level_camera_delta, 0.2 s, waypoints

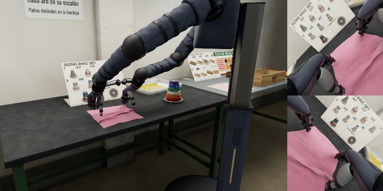R -88 407 1198, 2 100 1, -66 0 75, 81, tips 15 -2 125, 21 94 126, 4 96 125, -13 97 122, -27 95 107. L -244 407 1091, -2 100 -1, 43 0 -90, 88, tips 15 3 125, 21 -99 125, 4 -101 126, -13 -98 122, -27 -96 106. Base. Camera 453, 0 28 96, 100 -1 0

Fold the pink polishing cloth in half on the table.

R485495531496500495484t500510500i500492499m500488500r500489499l499492502 L497495504500500500508t500508499i500494499m500495500r500493500l500494497 B500500500
